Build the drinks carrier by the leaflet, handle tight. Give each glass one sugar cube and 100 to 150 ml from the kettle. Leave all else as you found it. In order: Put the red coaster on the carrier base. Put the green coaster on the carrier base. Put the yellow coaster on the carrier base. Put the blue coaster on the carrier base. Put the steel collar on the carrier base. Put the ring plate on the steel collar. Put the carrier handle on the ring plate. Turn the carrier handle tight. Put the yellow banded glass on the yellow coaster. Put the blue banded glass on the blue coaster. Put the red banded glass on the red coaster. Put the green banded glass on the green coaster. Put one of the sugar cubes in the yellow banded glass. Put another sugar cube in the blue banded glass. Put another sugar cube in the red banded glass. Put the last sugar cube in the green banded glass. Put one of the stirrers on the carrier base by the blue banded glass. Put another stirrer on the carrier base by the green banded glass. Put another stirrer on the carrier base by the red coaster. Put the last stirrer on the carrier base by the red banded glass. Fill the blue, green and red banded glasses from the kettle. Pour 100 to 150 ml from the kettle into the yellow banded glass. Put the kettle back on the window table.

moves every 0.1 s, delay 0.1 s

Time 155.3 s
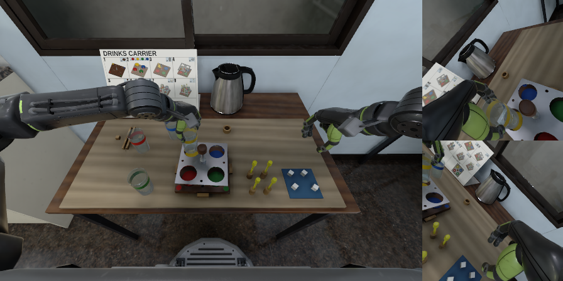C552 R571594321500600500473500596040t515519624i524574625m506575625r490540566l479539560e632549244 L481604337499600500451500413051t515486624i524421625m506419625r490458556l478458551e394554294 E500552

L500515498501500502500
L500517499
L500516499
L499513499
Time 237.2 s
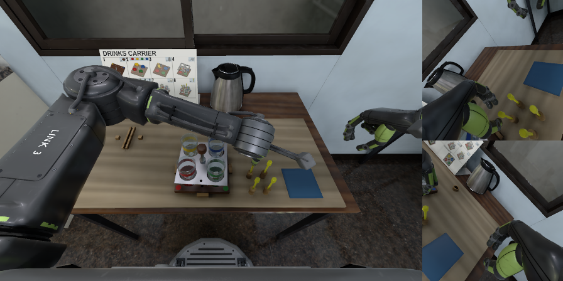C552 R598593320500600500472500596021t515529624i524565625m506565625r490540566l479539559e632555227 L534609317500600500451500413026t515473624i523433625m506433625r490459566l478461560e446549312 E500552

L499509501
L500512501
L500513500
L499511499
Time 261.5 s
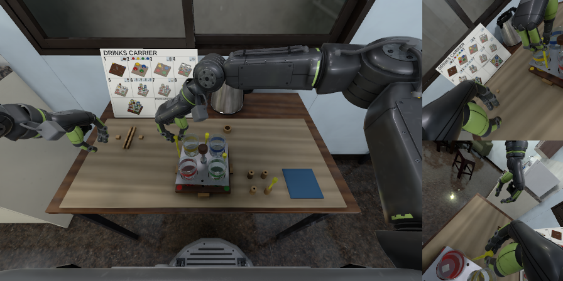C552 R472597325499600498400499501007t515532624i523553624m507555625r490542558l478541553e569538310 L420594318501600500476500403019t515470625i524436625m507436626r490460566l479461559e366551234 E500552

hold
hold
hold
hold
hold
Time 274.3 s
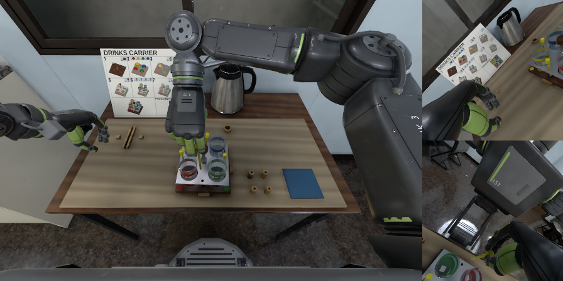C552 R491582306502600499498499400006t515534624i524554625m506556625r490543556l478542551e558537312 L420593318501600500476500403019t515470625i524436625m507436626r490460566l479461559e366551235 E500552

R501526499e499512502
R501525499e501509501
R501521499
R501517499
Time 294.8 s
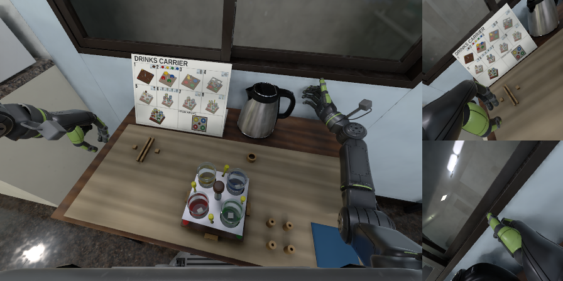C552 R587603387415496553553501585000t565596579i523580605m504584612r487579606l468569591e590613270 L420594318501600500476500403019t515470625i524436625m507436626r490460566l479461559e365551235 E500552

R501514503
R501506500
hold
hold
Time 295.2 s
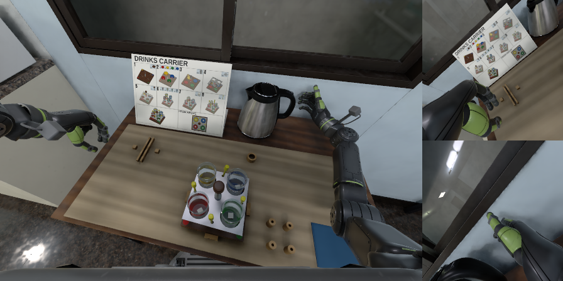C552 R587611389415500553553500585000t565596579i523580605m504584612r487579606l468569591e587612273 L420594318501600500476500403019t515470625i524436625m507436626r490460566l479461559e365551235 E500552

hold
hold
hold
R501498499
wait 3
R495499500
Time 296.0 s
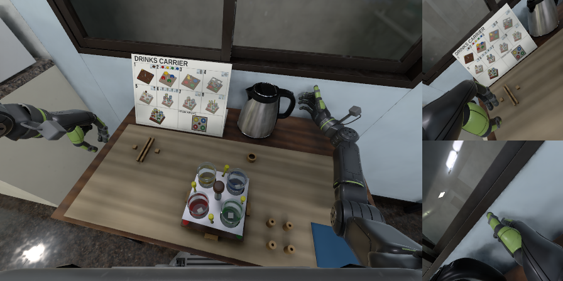C552 R587611389415500553553500585000t565596579i523580605m504584612r487579606l468569591e588612273 L420594318501600500476500403019t515470625i524436625m507436626r490460566l479461559e365551235 E500552

R489498500
R481498501
R476498502
R475499501
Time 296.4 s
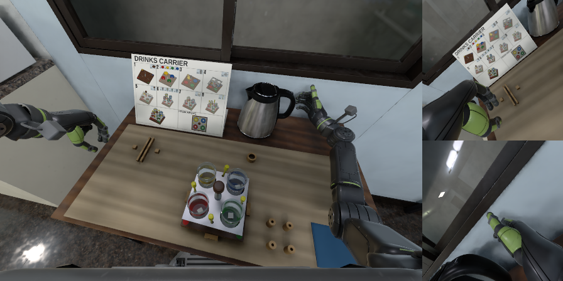C552 R582611390415500553553500585000t565596579i523580605m504584612r487579606l468569591e586614272 L420594318501600500476500403019t515470625i524436625m507436626r490460566l479461559e365551235 E500552

R478499500
R480499499
R482498499
R487499497
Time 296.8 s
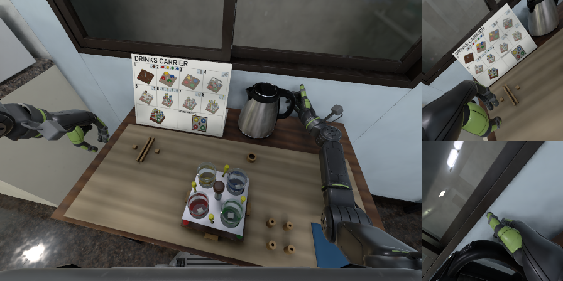C552 R572610390415500553553500585000t565596579i523580605m504584612r487579606l468569591e582616271 L420594318501600500476500403019t515470625i524436625m507436626r490460566l479461559e365551235 E500552

R491499494
R495499494
R498499495
hold
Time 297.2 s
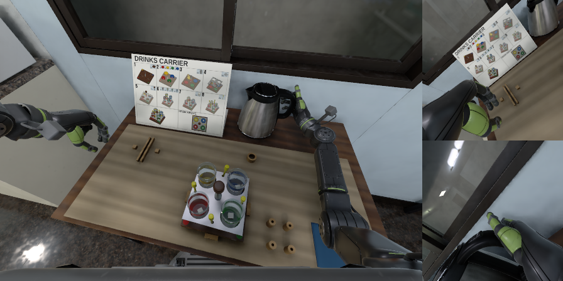C552 R568610389415500553553500585000t565596579i523580605m504584612r487579606l468569591e581618269 L420594318501600500476500403019t515470625i524436625m507436626r490460566l479461559e365551235 E500552

hold
Ri499487493m500485492r501486492l501489493
hold
Ri500488492m500487492r501487492l501490493
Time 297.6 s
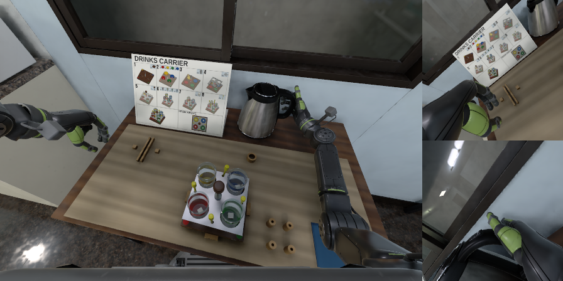C552 R568611388415500553553500585000t565596579i523577604m504581610r487575604l469566590e581618268 L420594318501600500476500403019t515470625i524436625m507436626r490460566l479461559e365551235 E500552

Ri500490491m501489490r500489490l501492492
Ri500491491m501490490r500491490l501493491
Ri500492490m500491489r500492489l501497497
Ri500494490m500493489r500494489l500503503
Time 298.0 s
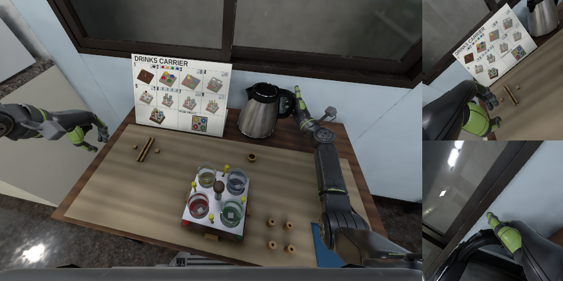C552 R567611388415500553553500585000t565596579i522561591m505562596r488558590l470553579e581618268 L420594318501600500476500403019t515470625i524436625m507436626r490460566l479461559e365551235 E500552

Ri500494490m500494489r500494489
Ri500495492m500493488r500494489
R502498499i500501502m500493488r500494488
Rm500494488r500495488
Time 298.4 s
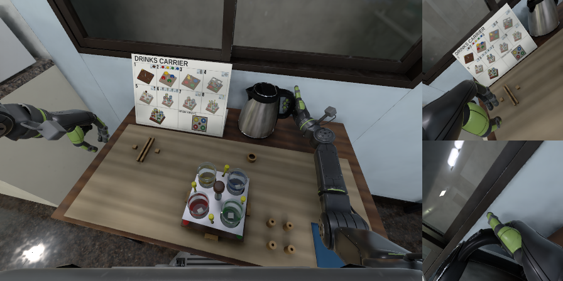C552 R567611388415500553553500585000t565596579i522553580m505554582r488550576l470556581e581618268 L420594318501600500476500403019t515470625i524436625m507436626r490460566l479461559e365551235 E500552

Ri500500499m500500499r501500500l500499499
Ri500499498m500500499r500500499l500498498
Rm500500499r500500499
R501499499500500499500t499500500i500499497m500500498r500500499l500498498
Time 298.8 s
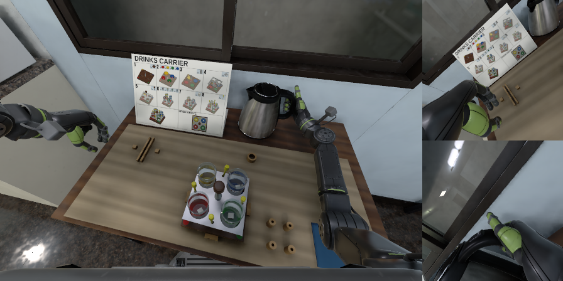C552 R568610388415499553553500585000t565596579i522554581m505550575r488546571l470555581e581618268 L420594318501600500476500403019t515470625i524436625m507436626r490460566l479461559e365551234 E500552

Rt496501500m500500498r500500499l500498498
Ri500499497m500500498r500500498l500498498
Rt501500500i500499497m500500497l500498498
Ri500499497l500498498
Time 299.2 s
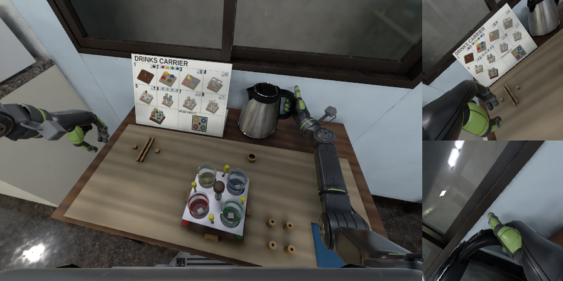C552 R567610388415500553553500585000t561597579i522553579m505549573r488546569l470552578e581618268 L420594318501600500476500403019t515470625i524436625m507436626r490460566l479461559e365551234 E500552

Ri500499497m500500496r500500497l500499498
Ri500499497
Ri500499497m500500496r500500497l500499499
R502498498i500499497r500500497l500499499
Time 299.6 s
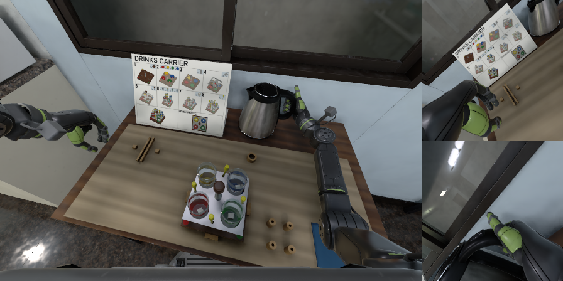C552 R567610388415500553553500585000t565596579i522552577m505548571r488545567l470551576e581618268 L420594318501600500476500403019t515470625i524436625m507436626r490460566l479461559e365551234 E500552

R502497498i500499497m500500496
R502496499500500501500i500499497r500500497l501499499
R502495499500500503500i500499497l501499499
R502492499500500504500i500499497m500500496r500500497
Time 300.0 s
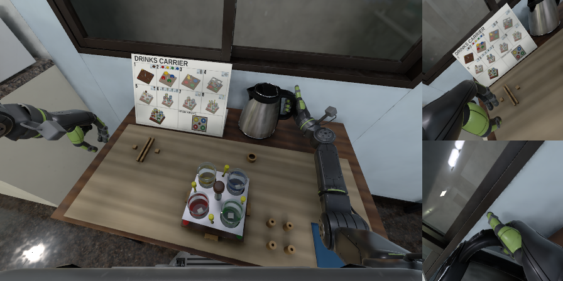C552 R567610388415499553553500585000t565596579i522551576m505547569r488544566l470550575e581618268 L420594318501600500476500403019t515470625i524436625m507436626r490460566l479461559e365551234 E500552

R501489499500500504500t499500501i500499496l500499499
R501485499500500505500r500500497e506498500
R501481499500500505500m500500496l500499499e508497500
R501475498500500504500i501500496r500500497l500499498e510495500
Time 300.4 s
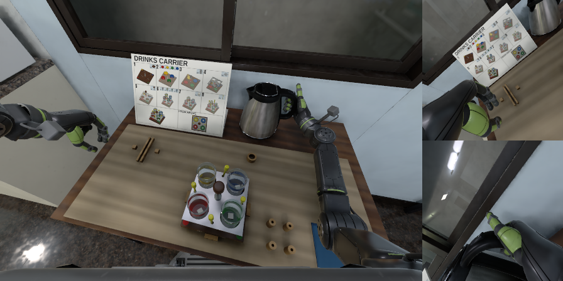C552 R567607388416493553553503585000t566595580i522549575m505545567r488544563l471549574e581618267 L420593317501600500476500403019t515470625i524436625m507436626r490460566l479461559e365551234 E500552

R501470498500500504500m500501496e513494500
R501466495500500503500r500500497
R501464491499499500500i500501494m500501496l500499498
R503462486499498500500
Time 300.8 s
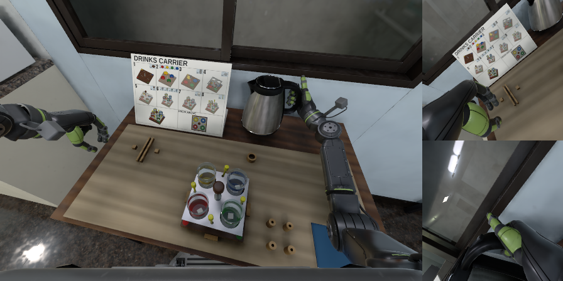C552 R567597387416491553553504585000t564596580i522548576m505544566r488543561l471549572e586616266 L420593317501600500476500403019t515470625i524436625m507436626r490460566l479461559e365551234 E500552

R503464483499497500500r500500497
R502470483499497499500i501501494m500501496l500499498
R502474485499498499500
R502481489499499500500i501501494m500501496r499501497
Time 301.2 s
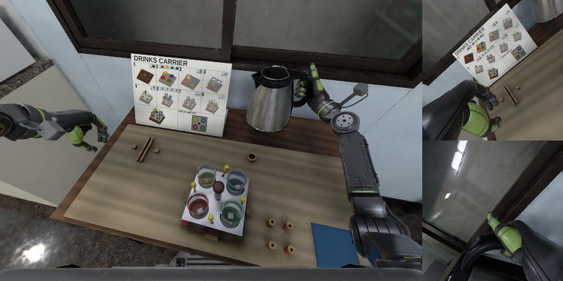C552 R568583381414496550550502586000t564596580i522547575m505543566r488542560l471548570e596612263 L420593317501600500476500403019t515470625i524436625m507436626r490460566l479461559e365551234 E500552

R501487493500499501500i500501494m501501496l500499498
R500493496
Rm500502495r500501497
Ri501501494l500500499
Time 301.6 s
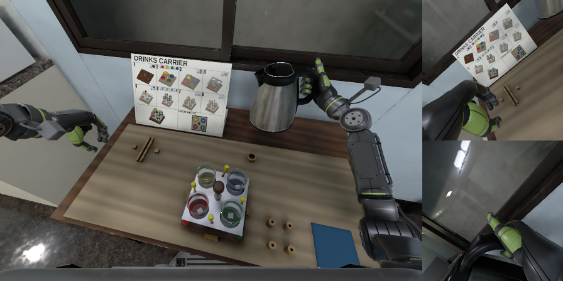C552 R569579378413498549549500587000t564596580i522546574m505542565r488541560l471547568e599610262 L420593317501600500476500403019t515470625i524436625m507436626r490460566l479461559e365551234 E500552

R501495498499500503500m500502495l500500499
Rr500501497
Ri501501494l500500498
R500497499
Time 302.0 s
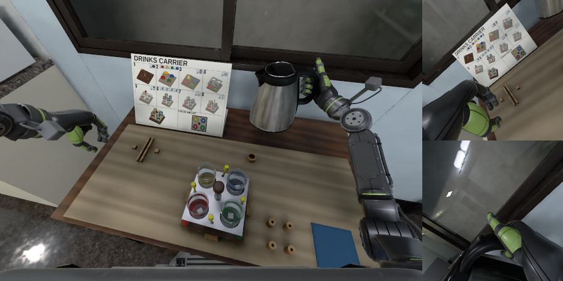C552 R569579377413497549549501587000t564596580i522545574m505542564r488541559l471548567e599610262 L420593317501600500476500403019t515470625i524436625m507436626r490460566l479461559e365551234 E500552

R500497499498500502500m500502495
Rr500501497l500500499 B497501499
Rl500500499 B490502496
B479505492
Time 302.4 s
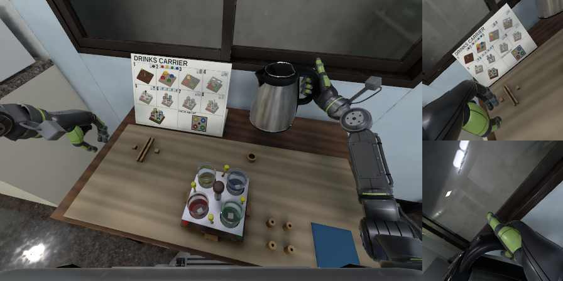C552 R569579377413497549549501587000t564596580i522545574m505542564r488541559l470548566e599610261 L420593317500600499476500403019t515470625i524436625m507436626r490460566l479461559e365551233 E500552

Rl500500499 B468508488
B458510484
Rl500500499 B450512481
Rl500500499 B444514479
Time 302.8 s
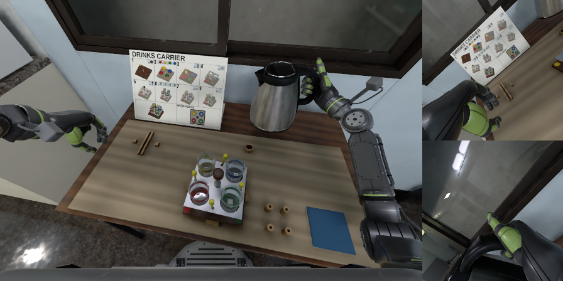C552 R569579376413497549549501587000t565596580i522545574m505542564r488541559l470548565e599610260 L419593316500600499476500403019t515470625i524436625m507436626r490460566l479461559e365551232 E500552

Rr500501497 B439515477
Rl500500499 B437515476
B437515475
Rl500500499 B439515476
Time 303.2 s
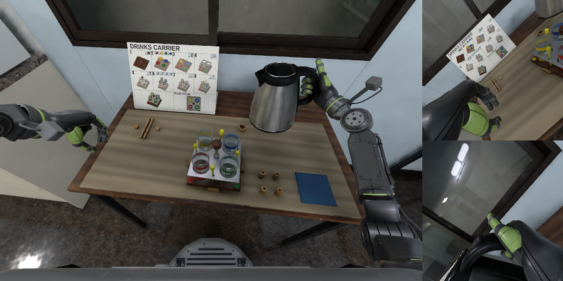C552 R569579377413497549549501587000t565596580i522545574m505542564r488541559l470549564e599610262 L420593317501600500476500403019t515470625i524436625m507436626r490460566l479461559e365551234 E500552

Ri500501494l500500499 B443514478
B448513481
Rl500500499 B455511483
Ri501501494 B465509486
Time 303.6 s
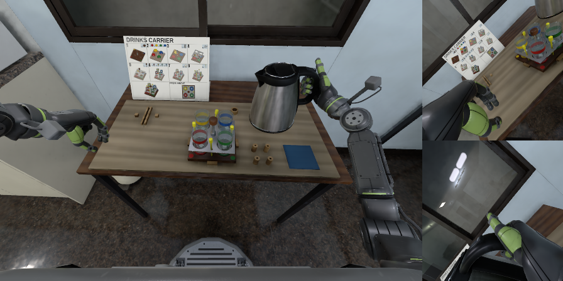C552 R569579378413497549549501587000t564596580i522545573m505542564r488541559l470549563e599610263 L420593318501600500476500403019t515470625i524436625m507436626r490460566l479461559e365551235 E500552

R500498501499500503500r500501497l500500499 B475506490
B485503494
R501499503l500500499
hold
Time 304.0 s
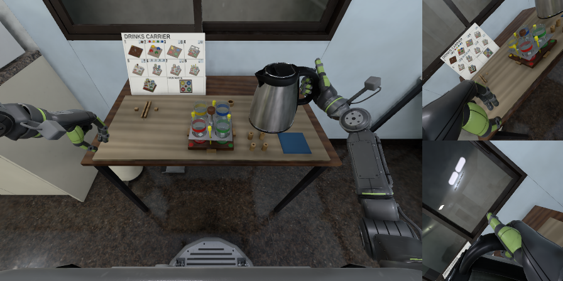C552 R569578378413497549549501587000t564596580i522544573m505541564r488540559l470549563e599611263 L420593318501600500476500403019t515470625i524436625m507436626r490460566l479461559e365551236 E500552

Rl500500499
hold
hold
Rl500500499
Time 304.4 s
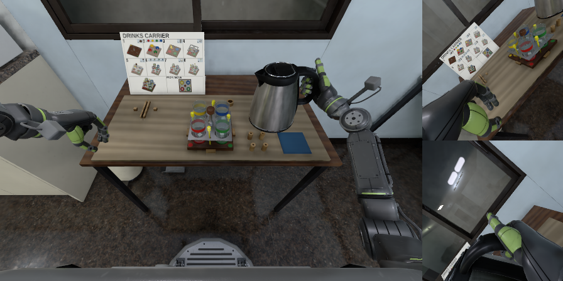C552 R569579378413497549549502587000t564596580i522544573m505541564r488540559l470549562e599610262 L420594317500600499476499403019t515470625i524436625m507436626r490460566l479461559e365551234 E500552

hold
hold
hold
hold
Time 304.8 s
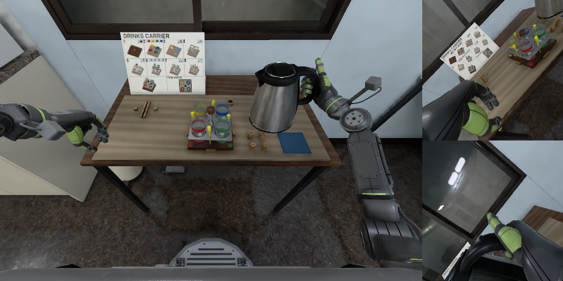C552 R569579378413497549549502587000t564596580i522544573m505541564r488540558l470549562e599610262 L420593318501600500476500403019t515470625i524436625m507436626r490460566l479461559e365551234 E500552

R499496499499500501500
R498495500499499499500
R497494503500498496500
R496494506500498493500
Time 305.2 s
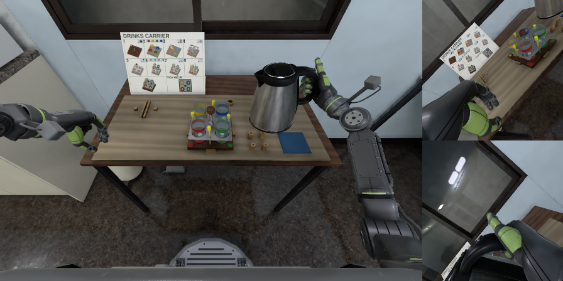C552 R568579378413498549549501587000t564596580i522544573m505541564r488540559l470549562e599610263 L420593317501600500476500403019t515470625i524436625m507436626r490460566l479461559e365551234 E500552

R493493508500498490500
R491492510501497488500
R489493510501497487500
R487493510501497486500
